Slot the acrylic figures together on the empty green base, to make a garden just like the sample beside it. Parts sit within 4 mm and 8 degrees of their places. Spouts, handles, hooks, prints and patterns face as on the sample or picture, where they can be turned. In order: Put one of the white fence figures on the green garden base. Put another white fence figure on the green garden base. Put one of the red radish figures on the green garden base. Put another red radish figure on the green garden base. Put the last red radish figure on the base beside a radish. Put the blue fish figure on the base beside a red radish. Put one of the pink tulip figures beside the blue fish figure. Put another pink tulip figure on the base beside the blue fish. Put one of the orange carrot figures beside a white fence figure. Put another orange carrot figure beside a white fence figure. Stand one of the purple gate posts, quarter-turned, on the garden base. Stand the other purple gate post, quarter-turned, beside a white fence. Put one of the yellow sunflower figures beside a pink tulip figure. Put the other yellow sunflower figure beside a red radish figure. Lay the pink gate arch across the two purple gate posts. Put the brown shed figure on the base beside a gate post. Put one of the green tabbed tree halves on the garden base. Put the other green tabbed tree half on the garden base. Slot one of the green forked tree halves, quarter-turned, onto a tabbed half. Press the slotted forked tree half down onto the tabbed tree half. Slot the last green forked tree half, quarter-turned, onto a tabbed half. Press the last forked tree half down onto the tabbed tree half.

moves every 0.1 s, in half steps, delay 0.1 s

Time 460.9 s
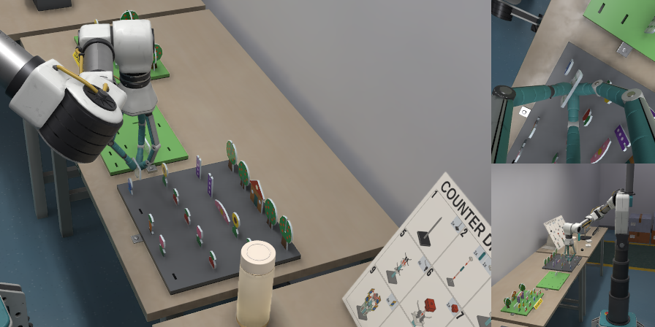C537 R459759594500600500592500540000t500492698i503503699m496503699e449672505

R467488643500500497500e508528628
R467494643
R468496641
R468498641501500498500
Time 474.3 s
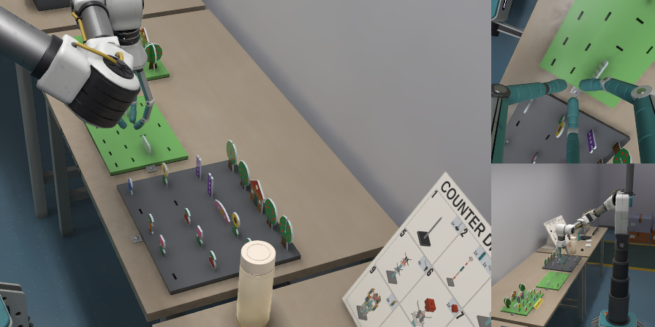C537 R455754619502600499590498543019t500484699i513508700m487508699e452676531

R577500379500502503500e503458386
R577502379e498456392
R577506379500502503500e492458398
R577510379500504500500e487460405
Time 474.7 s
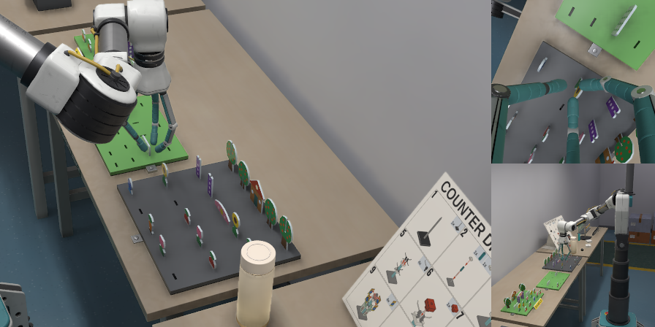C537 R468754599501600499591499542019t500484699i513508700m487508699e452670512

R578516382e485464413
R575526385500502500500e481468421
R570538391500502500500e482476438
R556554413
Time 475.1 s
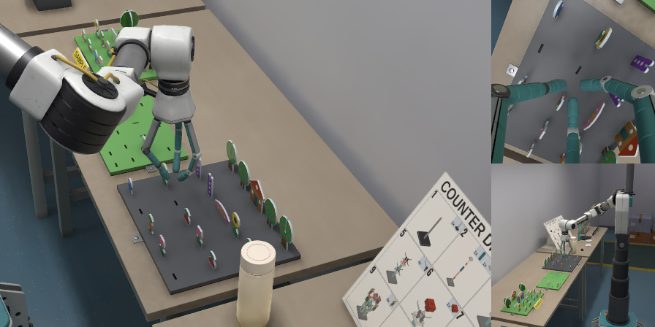C537 R480758580501600500591500541019t500484699i513508700m487508699e450664498

R538564440
R520562467500500500500
R507550485
R498530496
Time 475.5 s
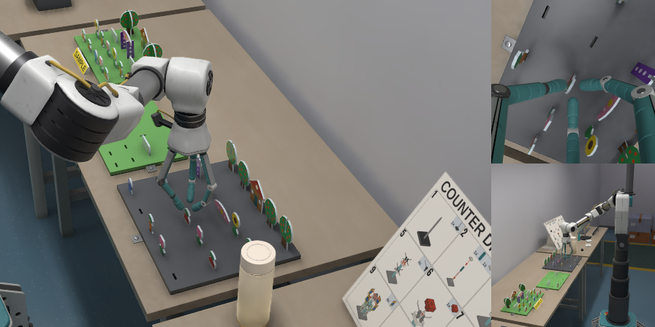C537 R487768570500600500592500540019t500484699i513508700m487508699e448663493

R497512500
hold
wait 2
R497500500t500505500i496497500m504498500
hold
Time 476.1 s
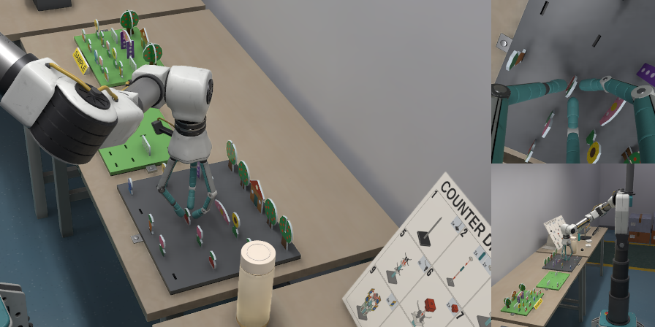C537 R487771570500600500591500540018t500484699i513508700m487508699e447665494

R497502500t500505500i496497500m504498500
Rt500505500i495497500m504498500
Rt500505500m504498500
R497496500t500499500i499500500m504497500
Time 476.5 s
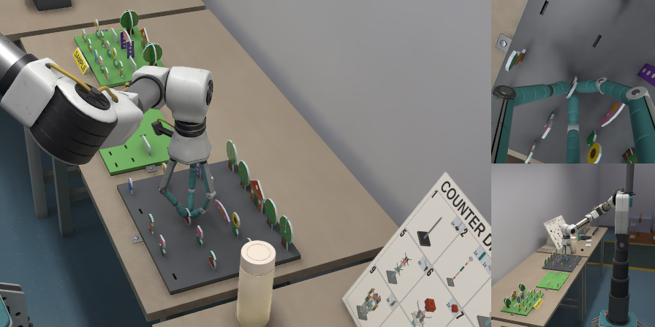C537 R487771570500600500591500540006t500491700i508505700m492505700e447665494

R497480500t500499500m505497500
R493462505m505496499
R478440523t500509497i491494496m507496496
R455430546t500520492i478487490m518489490
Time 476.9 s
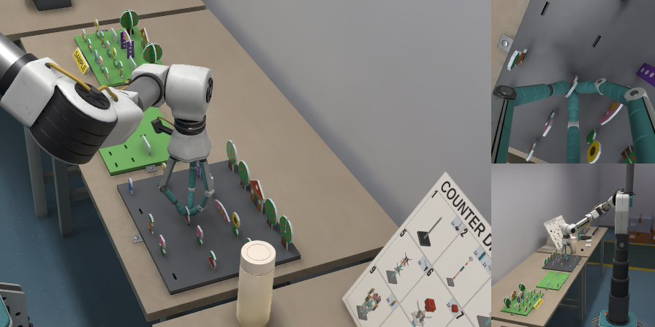C537 R487769570500600500591500540005t500489700i508505700m495503700e447665493

R432438573t500528487i468481482m529482482
R415454593501500498500t500529486i467480480m532480480e513514537
R404474605t500527487e513526553
R401484610t500526488m531479481
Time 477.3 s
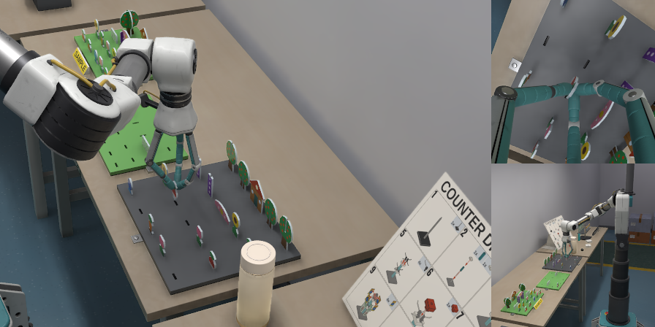C537 R478760579500600500592499540000t500493698i504504699m497504698e449664495

R399494608500500497500m532480480
R399500608
R399508608
R402516605501500498500
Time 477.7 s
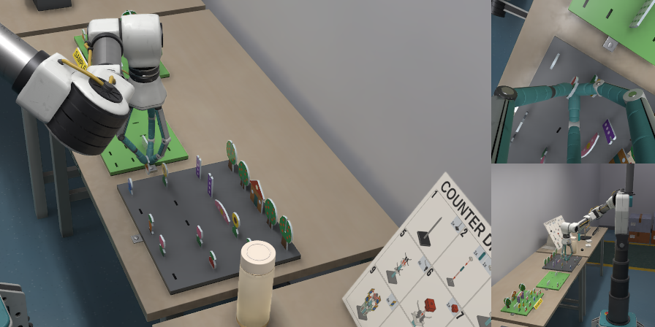C537 R460759599502600500592498540000t500493698i504504698m497504698e450674511

R413528592e486546580
R429538573e485540566
R453542549e486528544
R474538528
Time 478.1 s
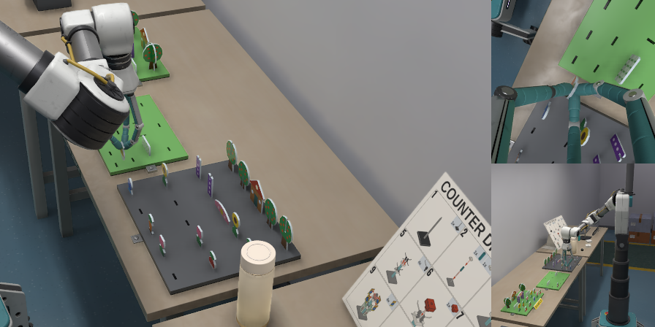C537 R447763614502600500592498540000t500493698i504504698m497504698e448681524

R488526511501500498500
hold
hold
hold
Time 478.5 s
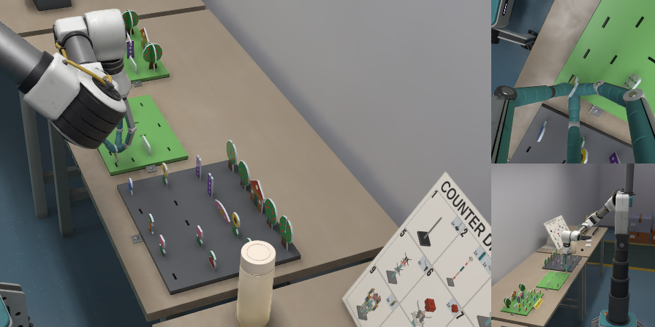C537 R445768616503600501591497540000t500493698i504504698m497504698e446682525

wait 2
R496500499
R496504499
R496508499
R497510500
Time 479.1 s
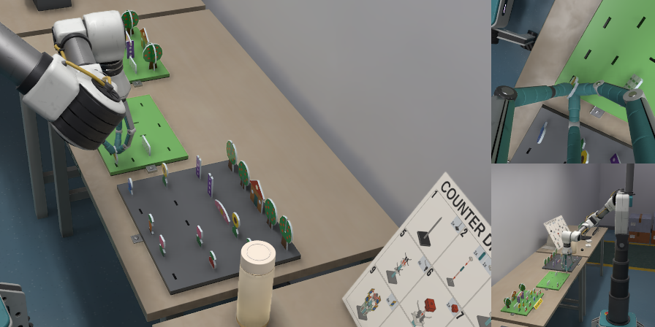C537 R445769616503600501592497540000t500493698i504504698m497504698e446683525

R497512500
R497512500
R497512500
R497512500m532480481
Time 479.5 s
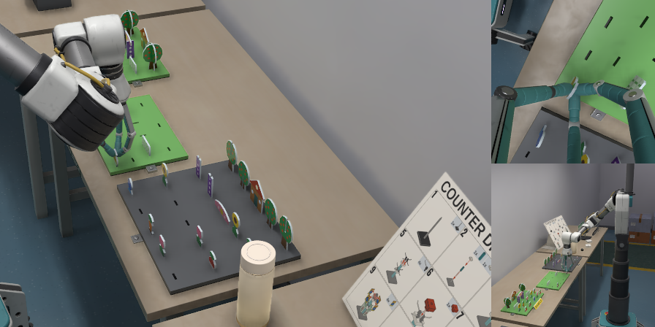C537 R445770616503600501592497540000t500493698i504504698m497504698e446683525

R497516500
R497514500
hold
hold
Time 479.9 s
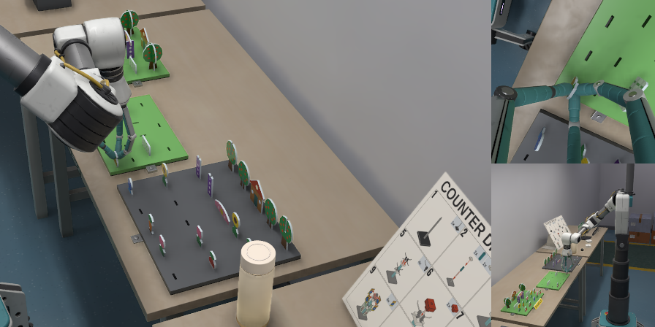C537 R445772616503600501592497540000t500494698i504504698m497504698e445684526

R497504500t500520492i475484487m524484487
R499502502t500507497i491494496m509494496
R499500502t500499500i501500500m499500500
R499498502t500499500i501501500m499501500
R497482500t500499500i501501500m499501500
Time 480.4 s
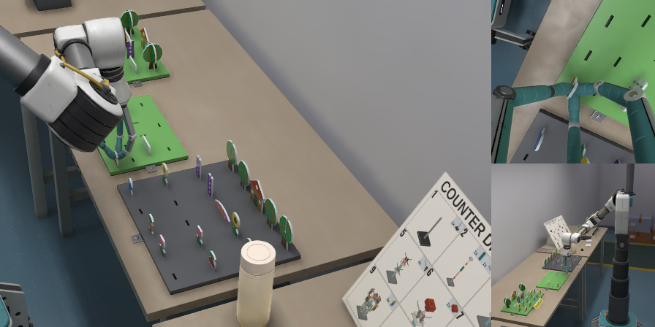C537 R445772616503600501592497540001t500492698i505505699m496504699e445684526

R501464496t500499500i501501500m499501500
R517444475t500495500i505502500m494503500
R536434449t500493500i506502500m493502500
R556440419t500495501e522446416
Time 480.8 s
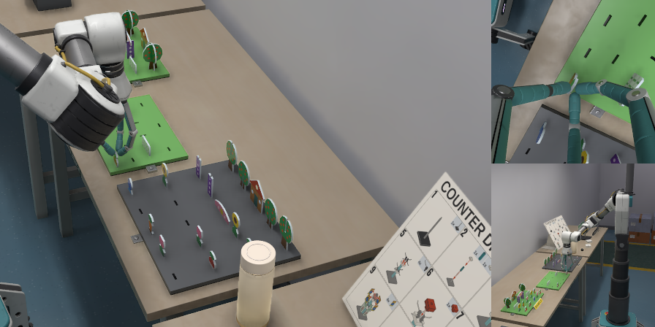C537 R446768615503600501591497540008t500489698i508507699m493506699e446682524

R569454398499500502500t500499501i503501501e517440401
R578470388m499500501e511438396
R582478386
R583486384499500502500m499500500
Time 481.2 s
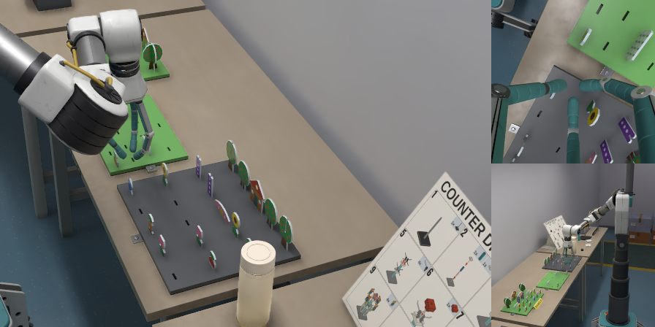C537 R458759598503600501592497540018t500485699i513509700m487508700e449671505

R583490384
R583494382499500502500i501499500
R582496380t500499500
R583496382
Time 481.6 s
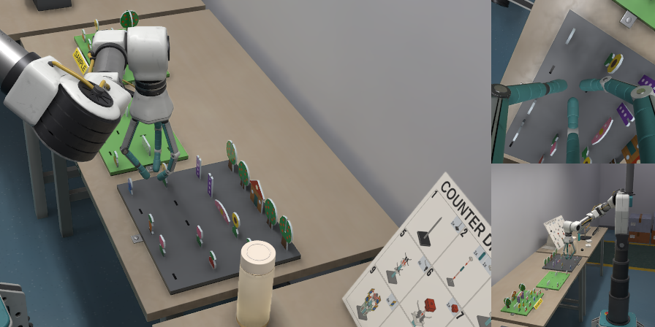C537 R470758581502600501591498540019t500485699i513508700m486508699e448665494

R583498382499500502500
R583502382e486450446
R582506383
R581514385
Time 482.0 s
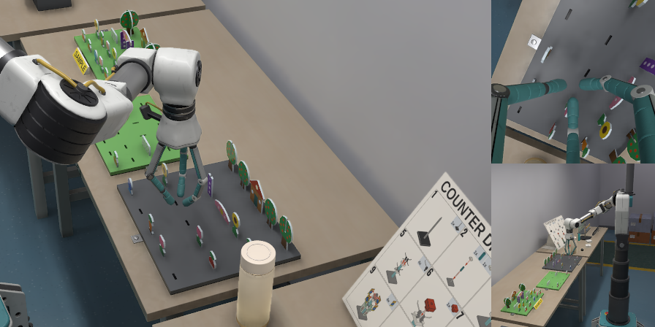C537 R484758561501600500591499540019t500484699i514508700m486508699e445657483

R578522391
R564538410
R547552433
R524554463
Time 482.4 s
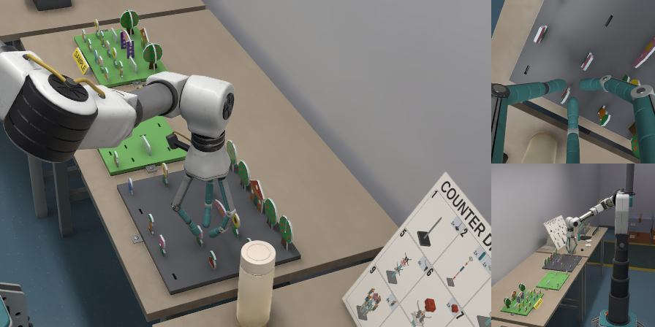C537 R498763542500600500592500540019t500484699i514508700m486508699e443653478

R509546484
R500528494
hold
hold
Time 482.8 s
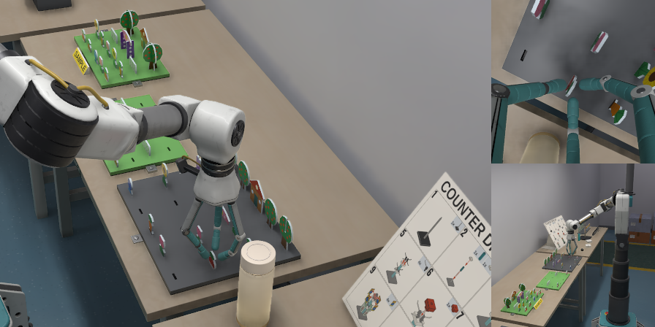C537 R501771538500600500592500540019t500484699i514508700m486508699e443656480

hold
hold
R496498502t500505500i495497499m504498500
R496500502
Rt500505500i495498500m504498500
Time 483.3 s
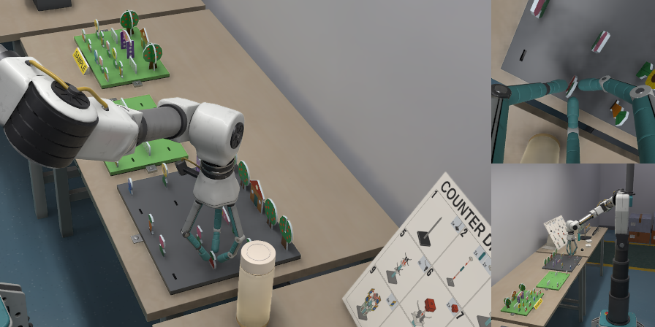C537 R501771538501600500592499540012t500488699i510505699m489506699e443656480

R497500500t500505500i496498500m504498500
Rt500505500i496498500m504498500
R497496500t500499500i496497500m504497500
R497482500t500499500i500499500m504497500
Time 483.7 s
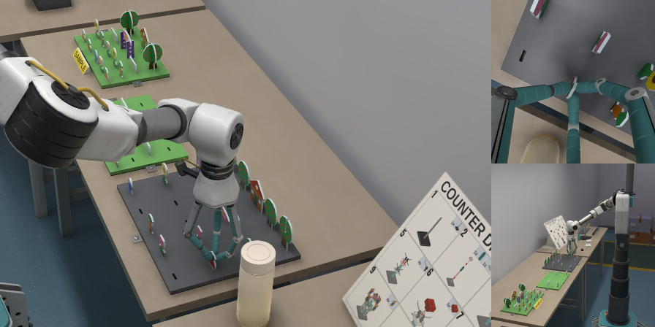C537 R501771538501600500591499540005t500490700i507504700m492505700e443656480

R497462503i501500500m505497500
R491432513t500506498i493496497m505497497
R481408528t500517493i479488490m518489490
R463404555t500526489i468482483m529482483
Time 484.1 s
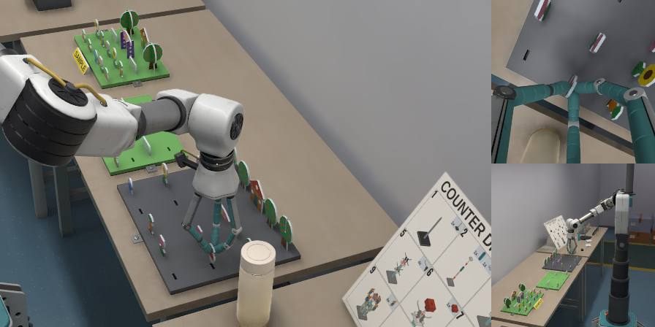C537 R500765539501600500591499540002t500490699i506503699m495503699e442654478

R447414581t500528487i466480480m533480480
R434436601e517498520
R428452612
R424468616
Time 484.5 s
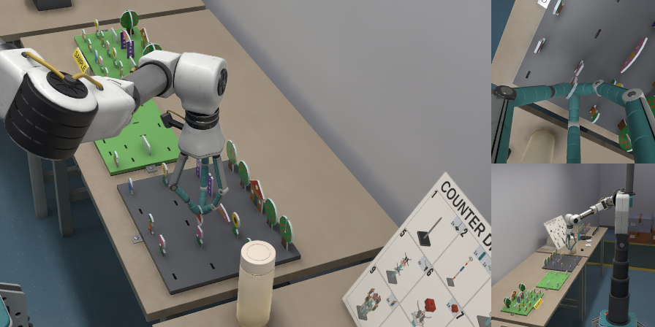C537 R491751554501600500591499540000t500493698i504503699m497503698e444651479

R424478619
R421486619
R423490621
R421496622e524542576
